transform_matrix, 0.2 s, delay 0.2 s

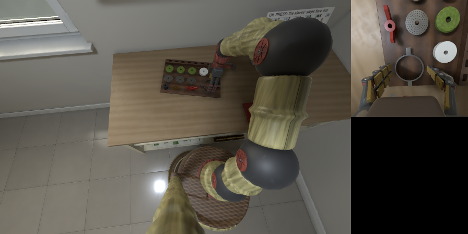R 589 101 38, -1 0 -100, 99 12 -1, 105. Base. Camera 32 206 779, 35 8 -93, 23 -97 0
matrix: -0.124 0.992 -0.006 0.589 0.992 0.124 0.004 0.101 0.005 -0.006 -1.000 0.038; gripper: 0.105
base: 0.000 0.000 0.000

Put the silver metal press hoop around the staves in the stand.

matrix: -0.123 0.992 -0.004 0.588 0.992 0.123 0.005 0.100 0.005 -0.004 -1.000 0.026
